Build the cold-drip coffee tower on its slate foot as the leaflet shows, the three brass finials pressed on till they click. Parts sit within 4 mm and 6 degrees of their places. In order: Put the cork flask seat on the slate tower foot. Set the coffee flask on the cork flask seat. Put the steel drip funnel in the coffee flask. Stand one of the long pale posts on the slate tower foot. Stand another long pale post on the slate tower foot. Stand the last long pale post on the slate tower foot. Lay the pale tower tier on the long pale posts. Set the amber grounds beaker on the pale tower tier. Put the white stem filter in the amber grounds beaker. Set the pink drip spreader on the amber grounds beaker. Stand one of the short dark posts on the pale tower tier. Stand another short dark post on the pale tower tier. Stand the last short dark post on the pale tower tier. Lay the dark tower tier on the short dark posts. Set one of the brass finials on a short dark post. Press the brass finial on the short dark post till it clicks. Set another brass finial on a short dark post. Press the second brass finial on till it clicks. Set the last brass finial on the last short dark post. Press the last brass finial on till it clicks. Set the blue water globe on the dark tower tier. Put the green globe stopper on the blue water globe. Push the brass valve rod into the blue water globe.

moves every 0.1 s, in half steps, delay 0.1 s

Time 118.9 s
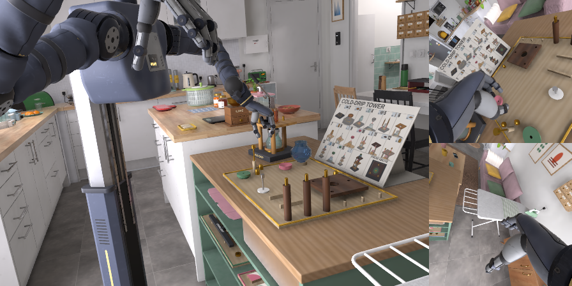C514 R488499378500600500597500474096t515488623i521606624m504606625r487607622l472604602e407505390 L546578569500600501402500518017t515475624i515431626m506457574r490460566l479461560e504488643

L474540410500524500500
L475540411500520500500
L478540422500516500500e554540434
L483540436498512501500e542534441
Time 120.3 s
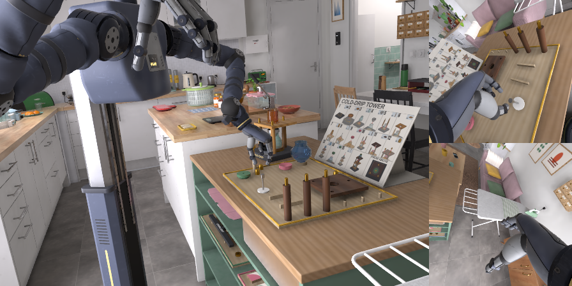C514 R488500378500600500597500474096t515488623i521606624m504606625r487607622l472604602e407505390 L538594540500600501408500539017t515476624i515431626m506457574r490460566l479461560e526505620

L500512500
L500524500497500500500
L503534500
L500538500
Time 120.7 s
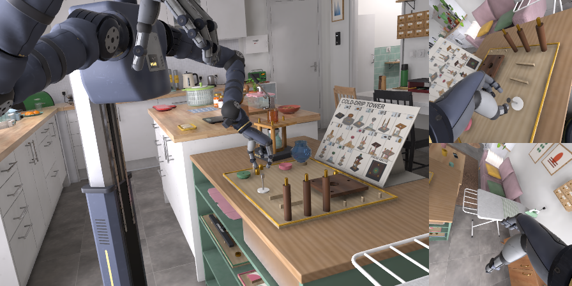C514 R488500378500600500597500474096t515488623i521606624m504606625r487607622l472604602e407505390 L538598540500600500408500539017t515476624i515431626m506457574r490460566l479461560e525507619

L500536500e501518486
L500526500e504510489
L498516501
L500508500
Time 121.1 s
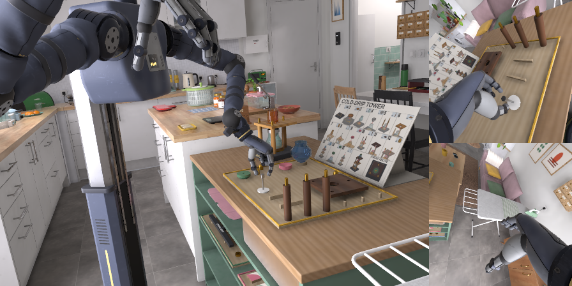C514 R488500378500600500597500474096t515488623i521606624m504606625r487607622l472604602e407505390 L538604540500600500408500539017t515476624i515431626m506457574r490460566l479461560e525510617

L500502500
hold
hold
Lt500496500i500505500
Lt500495500i500506500
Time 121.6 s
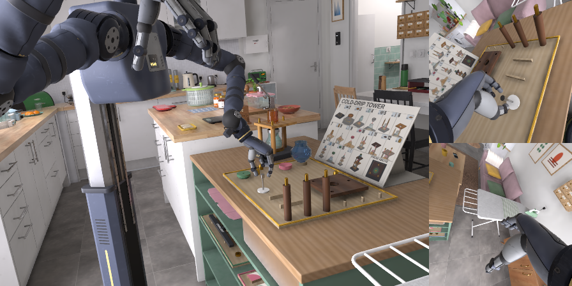C514 R488500378500600500597500474096t515488623i521606624m504606625r487607622l472604602e407505390 L538605540500600500408500539017t515476624i515431626m506457574r490460566l479461560e525511617

Li500506500
Lt500496500i500506500
Lt500497500i500506500
Lt500497500i501506499
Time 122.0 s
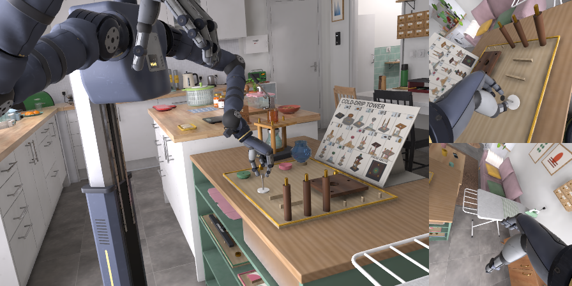C514 R488500378500600500597500474096t515488623i521606624m504606625r487607622l472604602e407505390 L538605540500600500408500539008t515470624i516438626m506457574r490460566l479461560e525511617

Lt500497500i501507499
Lt500496500i501504500
Lt500497499i500503499
Lt501493498i501507497m500500498r500500498l500500498
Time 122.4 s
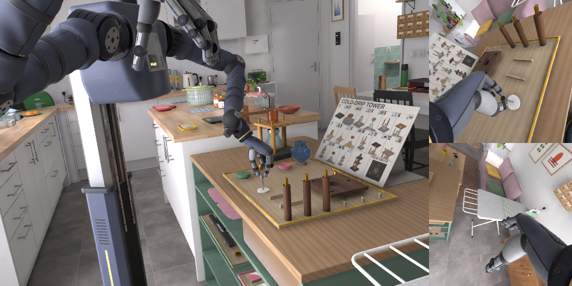C514 R488500378500600500597500474096t515488623i521606624m504606625r487607622l472604602e407505390 L538605540500600500408500539004t515468625i516442626m506457574r490460566l479461560e525511617

Lt501489496i502511495m500500497r500500497
Lm500500497l501500497
L500498500t501489497m500500497r500500497
L500490500m500500497r500500497l501499497
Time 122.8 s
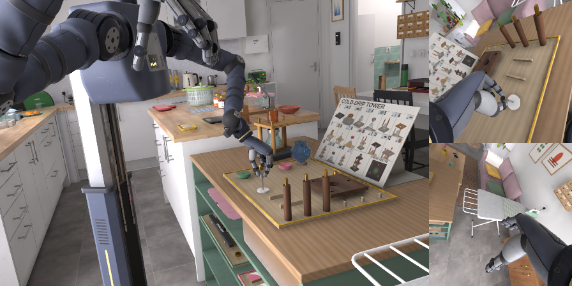C514 R488500378500600500597500474096t515488623i521606624m504606625r487607622l472604602e407505390 L538605540500600500408500539002t515467624i517443625m506457571r490460563l479461557e525511617

L500476503m500500497
L503460513i501510497m500500497r500500497l500500498
L508448528500498500500m500500497l500500498
L514440548500492500500m500500497r500499497l500500498e480448551
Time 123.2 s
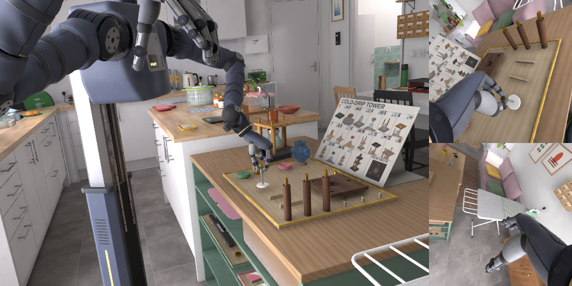C514 R488500378500600500597500474096t515488623i521606624m504606625r487607622l472604602e407505390 L539599542500600500408500539002t515467624i517443625m506456567r490460560l479460554e525508619

L518438568500488500500
L522440578500484500500m500500497l500499498
L521444584500480500500m500499498r499499498
L523446586500476500500
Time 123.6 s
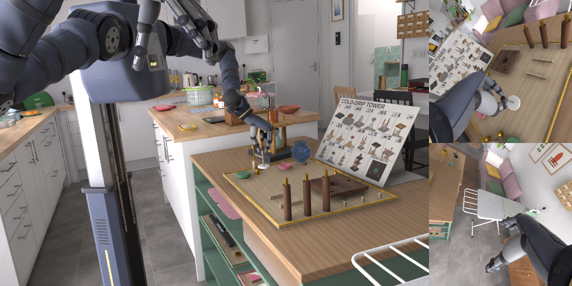C514 R488500378500600500597500474096t515488623i521606624m504606625r487607622l472604602e407505390 L543585557500600499404501529002t515467624i516443625m506456564r490459557l479459552e517497632

L524450587501474502500
L525452589501474502500
L525452589500474500500
L525454589502472499500
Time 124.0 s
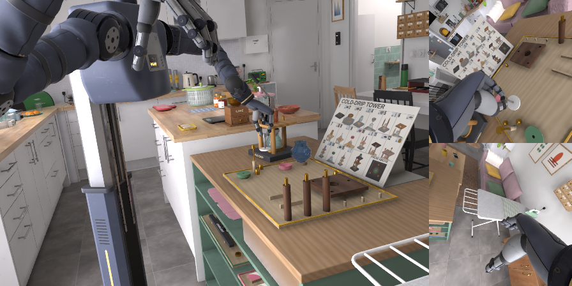C514 R488500378500600500597500474096t515488623i521606624m504606625r487607622l472604602e407505390 L548574576500600499401500510003t515467624i516443625m506455563r490458556l478459551e501488645

L524454590502470499500
L525456592500470500500
L525456592501470502500
L526456590501468502500
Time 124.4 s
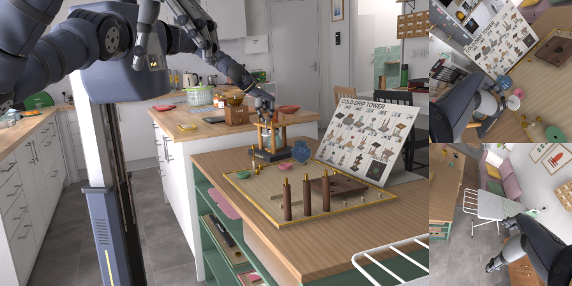C514 R488500378500600500597500474096t515488623i521606624m504606625r487607622l472604602e407505390 L553564596500600500401500488003t515467624i516443625m506455563r490458556l478459551e485483652

Re500498500 L528458592500468500500e451500510
L528460592502470499500
L526460593502472499500
L523462593501474502500
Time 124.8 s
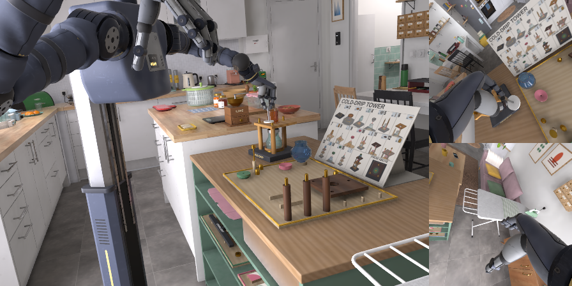C514 R488500378500600500597500474096t515488623i521606624m504606625r487607622l472604602e407505390 L559555616500600500406500465003t515467624i516443625m506455563r490458556l478459551e475482654

L525462594501474502500
L527464595502474499500
L527468595502476499500
L527474595500480500500
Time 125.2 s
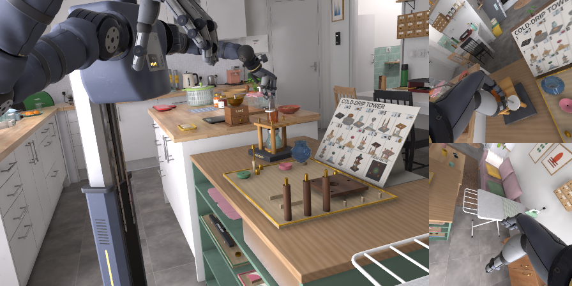C514 R488500378500600500597500474096t515488623i521606624m504606625r487607622l472604602e407505390 L564547637500600500415500448003t515467624i516443625m506455563r490458556l478459551e470481655

L526482593500484500500e503504497
L522498581502488499500t502490497m500499499r500499500l500499500e509508498
L516510562502492499500
L510518536
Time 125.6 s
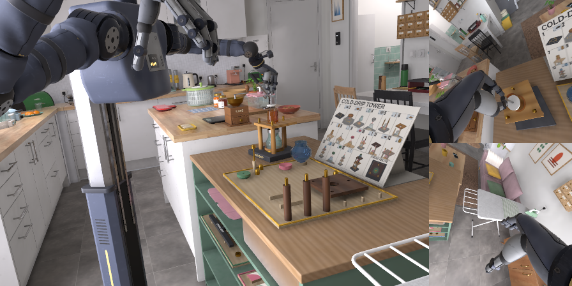C514 R488500378500600500597500474096t515488623i521606624m504606625r487607622l472604602e407505390 L569545656500600500421500439003t515467624i516443625m506455563r490458556l478458551e471482655

L503522516
L501514504
hold
hold
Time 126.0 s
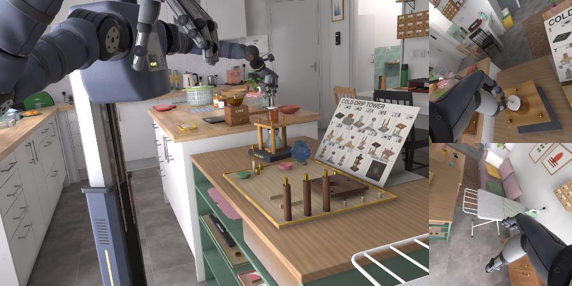C514 R488500378500600500597500474096t515488623i521606624m504606625r487607622l472604602e407505390 L570549659500600500421500438003t515467624i516443625m506454563r490457556l478458551e472482655

hold
hold
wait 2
L500506503
L500512503
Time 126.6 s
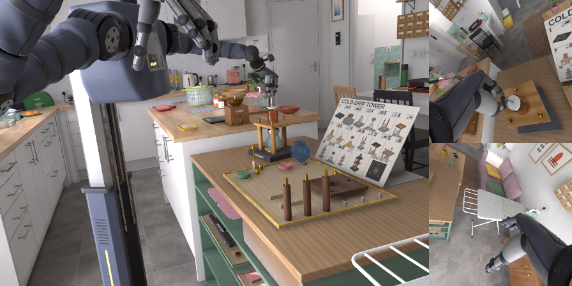C514 R488500378500600500597500474096t515488623i521606624m504606625r487607622l472604602e407505390 L570549659500600500421501438003t515467624i516443625m506454563r490457556l478458551e472482655

L500512503
L500508500
L500508500
L500508500
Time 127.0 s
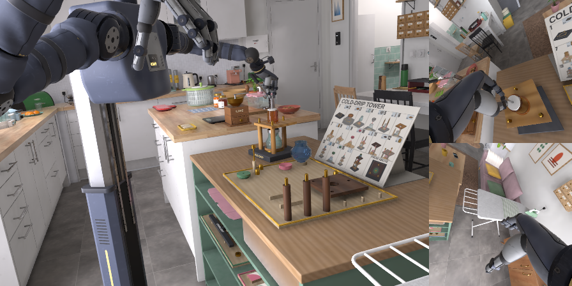C514 R488500378500600500597500474096t515488623i521606624m504606625r487607622l472604602e407505390 L570551660500600500421500438003t516467624i516443625m506454563r490457556l478458551e473482655

L500508500
L502508499
hold
hold
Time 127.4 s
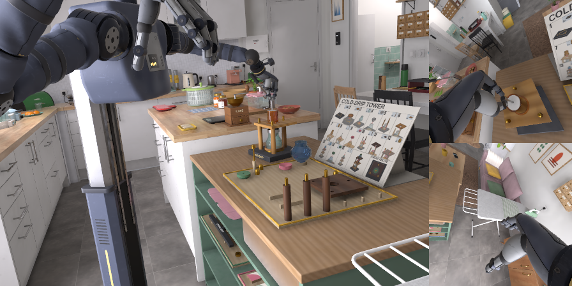C514 R488500378500600500597500474096t515488623i521606624m504606625r487607622l472604602e407505390 L570553660500600500421500438003t516467624i516443625m506454563r490457556l478458551e473482655

hold
L497504500
L497510500
L498516501
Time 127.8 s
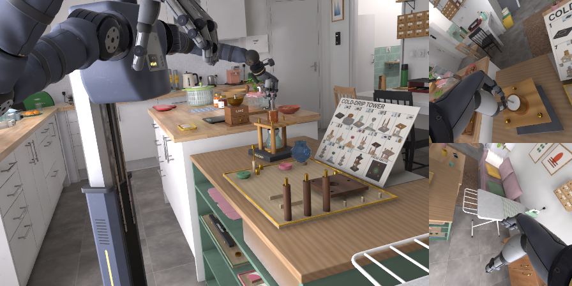C514 R488500378500600500597500474096t515488623i521606624m504606625r487607622l472604602e407505390 L570554660500600500421501438003t516467624i516443625m506454563r490457556l478458551e473482655

L500520500
L500526500
L500530500
L500534500
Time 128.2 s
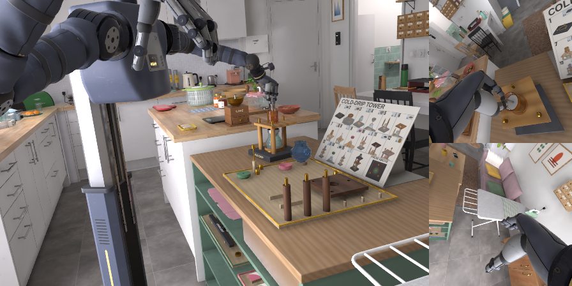C514 R488500378500600500597500474096t515488623i521606624m504606625r487607622l472604602e407505390 L570559660500600500422500438003t516467624i516443625m506454563r490457556l478458551e475482654

L500534500
L500530500
L500524500
L499518498
